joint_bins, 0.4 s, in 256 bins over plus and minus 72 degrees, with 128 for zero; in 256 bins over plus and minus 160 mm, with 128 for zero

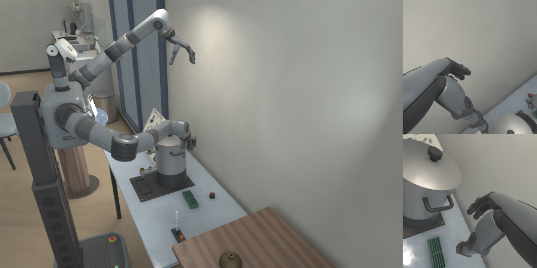R joints 55 70 -64 108 77 -44 8, 604 -171 331, -1 1 -100, 72 70 0, 67, tips 16 5 124, 27 88 124, 6 89 125, -13 40 66. L joints 122 32 -67 40 -98 93 -146, 632 -24 779, 0 0 -100, -100 0 0, 96, tips 17 13 122, 29 -106 123, 6 -107 125, -18 -107 121. Torso joints 784. Base. Camera 174 -1391 1115, 34 82 -46, 93 -38 2

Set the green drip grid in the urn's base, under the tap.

111 123 125 119 90 137 166 178 128 128 128 128 128 128 128 128 128 128 128 128 128 128 128 128 128 128 128 255 128 128 128 128 128 128 128 128 128 128 128 128 128 128 128 128
